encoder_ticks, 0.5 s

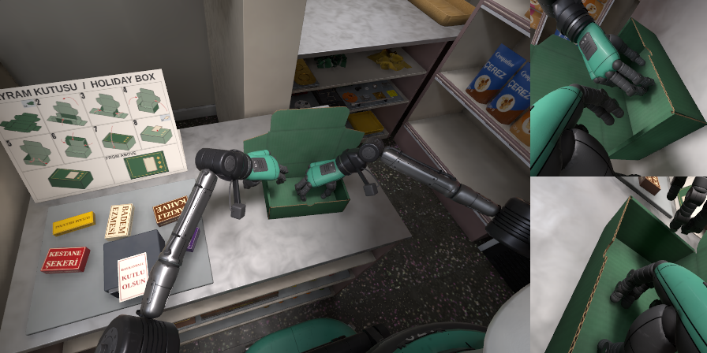R joints 46 37 -54 87 78 -61 -45, 496 -93 17, 1 0 -100, 25 97 0, 45, tips 15 18 125, 24 76 126, 6 78 126, -10 40 66, -21 39 60. L joints 43 31 -39 94 71 -68 -61, 528 60 102, 32 -7 -94, 2 100 -7, 68, tips 15 -5 124, 24 -89 125, 6 -88 125, -10 -40 63, -22 -40 57. Torso joints 283. Base. Camera 148 205 696, 54 -21 -81, -29 -95 5
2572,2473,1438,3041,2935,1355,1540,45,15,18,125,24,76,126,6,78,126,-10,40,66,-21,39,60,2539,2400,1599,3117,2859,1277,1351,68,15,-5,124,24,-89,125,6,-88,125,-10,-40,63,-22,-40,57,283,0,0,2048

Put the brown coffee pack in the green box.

2611,2528,1482,3149,2956,1285,1622,45,15,17,124,23,77,126,6,77,125,-10,41,65,-21,39,60,2515,2481,1681,3153,2791,1234,1759,73,15,-3,124,24,-91,125,6,-91,125,-10,-40,66,-21,-39,59,284,0,0,2048
